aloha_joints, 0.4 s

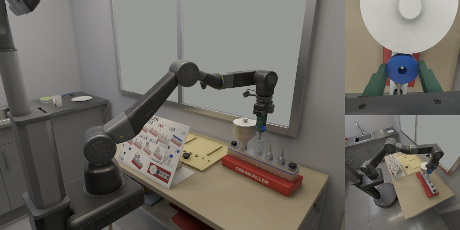R joints 22 62 27 0 91 -119, 702 -332 252, 0 0 -100, 99 12 0, 48. Torso joints 545. Base. Camera -298 -807 665, 65 70 -32, 73 -69 -2
[0.386, 1.082, 0.473, -0.002, 1.584, -2.073, 0.43, 0.545, 0.000, 0.000, 0.000]

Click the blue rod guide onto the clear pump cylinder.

[0.383, 1.078, 0.481, -0.002, 1.580, -2.070, 0.34, 0.545, 0.000, 0.000, 0.000]
